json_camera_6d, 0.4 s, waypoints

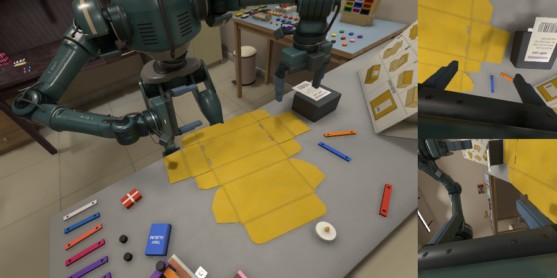R -40 -98 598, 86 -37 36, 9 80 60, 110. L 248 -137 552, 14 68 72, 93 -34 15, 110. Base. Camera 1198, -14 -68 -72
{"right": {"position": [-0.040, -0.098, 0.598], "rotation": [0.505, 0.481, -0.717, 0.090, 0.797, 0.597], "gripper": 0.110}, "left": {"position": [0.248, -0.137, 0.552], "rotation": [-0.348, -0.644, 0.682, 0.927, -0.343, 0.149], "gripper": 0.110}, "base": [0.000, 0.000, 0.000]}

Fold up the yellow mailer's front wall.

{"right": {"position": [-0.015, -0.092, 0.588], "rotation": [0.316, 0.777, -0.545, -0.016, 0.578, 0.816], "gripper": 0.110}, "left": {"position": [0.248, -0.137, 0.552], "rotation": [-0.348, -0.644, 0.682, 0.927, -0.343, 0.149], "gripper": 0.110}, "base": [0.000, 0.000, 0.000]}
